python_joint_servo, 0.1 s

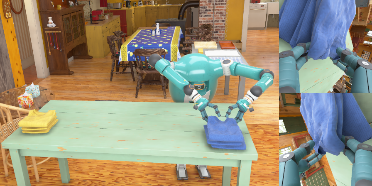R joints 148 56 -128 102 41 -9 -99, 659 -17 874, 56 57 -60, -40 -44 -80, 49, tips 0 -34 146, 12 32 147, -12 32 147. L joints 106 64 -71 82 -57 44 -43, 669 71 866, 27 -75 -61, 21 -57 79, 48, tips 0 33 145, 12 -32 146, -12 -32 147. Torso joints 324. Base. Camera 2243 -514 1661, -94 3 -35, 5 100 -4
right.servo_j([2.576, 0.982, -2.231, 1.773, 0.710, -0.162, -1.722])
right.gripper.move(0.049)
right.move_thumb(0.000, -0.034, 0.146)
right.move_index(0.012, 0.032, 0.147)
right.move_middle(-0.012, 0.032, 0.147)
left.servo_j([1.855, 1.125, -1.231, 1.429, -0.988, 0.767, -0.749])
left.gripper.move(0.048)
left.move_thumb(0.000, 0.033, 0.145)
left.move_index(0.012, -0.032, 0.146)
left.move_middle(-0.012, -0.032, 0.147)
torso.move(0.324)
base.move(0.000, 0.000, 0.000)

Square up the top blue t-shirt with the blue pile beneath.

right.servo_j([2.570, 0.986, -2.226, 1.777, 0.704, -0.166, -1.723])
right.gripper.move(0.041)
right.move_thumb(0.000, -0.030, 0.145)
right.move_index(0.012, 0.029, 0.147)
right.move_middle(-0.012, 0.029, 0.146)
left.servo_j([1.851, 1.127, -1.229, 1.430, -0.987, 0.766, -0.754])
left.gripper.move(0.041)
left.move_thumb(0.000, 0.030, 0.146)
left.move_index(0.012, -0.030, 0.147)
left.move_middle(-0.012, -0.029, 0.146)
